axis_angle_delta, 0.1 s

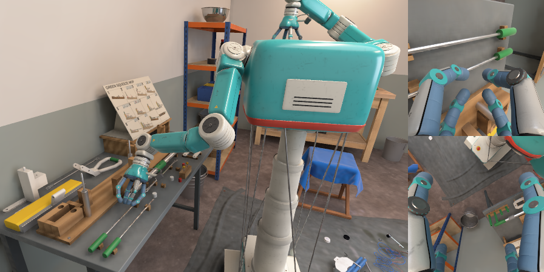R 290 23 579, 0 0 -100, 0 100 0, 126, tips 0 -73 123, 72 0 123, 0 72 123, -72 0 123. L -278 600 65, -68 16 -71, -65 -57 50, 27, tips 0 20 123, 21 0 123, 0 -21 123, -21 0 123. Base. Camera -920 296 584, 93 7 -37, 9 -99 4

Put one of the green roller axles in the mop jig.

right position: 0.0 0.0 0.0; index: 0.0 0.0 0.0; middle: 0.0 0.0 0.0; ring: 0.0 0.0 0.0
left position: -1.0 0.4 -1.1; thumb: 0.0 0.0 0.0; index: 0.0 0.0 0.0; middle: 0.0 0.0 0.0; ring: 0.1 0.0 0.0
base: 0.0 0.0 0.0
